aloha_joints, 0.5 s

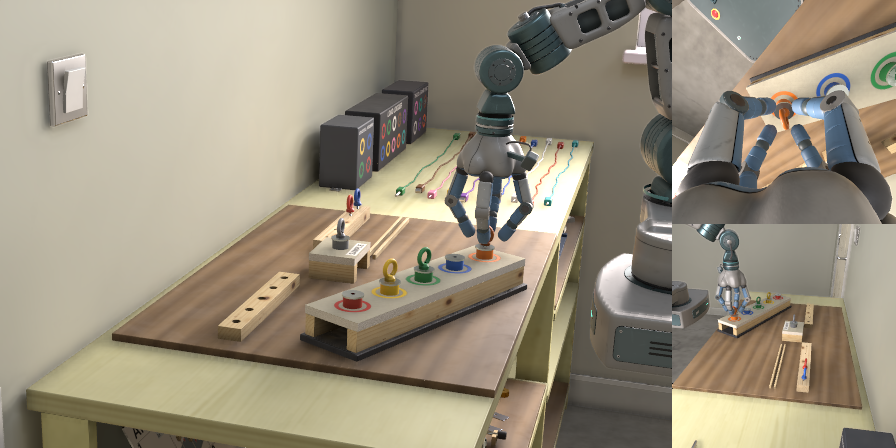R joints 86 -103 4 123 0 54 17, 362 -75 118, 0 0 -100, 100 0 0, 36, tips 0 -28 158, 28 0 157, 0 28 158, -28 0 157. Torso joints 568. Base. Camera 112 1625 614, 27 -92 -28, -96 -29 3
[1.506, -1.804, 0.062, 2.141, -0.005, 0.934, 0.300, 0.23, 0.000, -0.028, 0.158, 0.028, 0.000, 0.157, 0.000, 0.028, 0.158, -0.028, 0.000, 0.157, 0.568, 0.000, 0.000, 0.000]

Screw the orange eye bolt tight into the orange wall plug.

[1.406, -1.725, 0.006, 2.205, 0.009, 0.928, -0.801, 0.23, 0.000, -0.027, 0.157, 0.028, 0.000, 0.157, 0.000, 0.028, 0.158, -0.028, 0.000, 0.157, 0.568, 0.000, 0.000, 0.000]
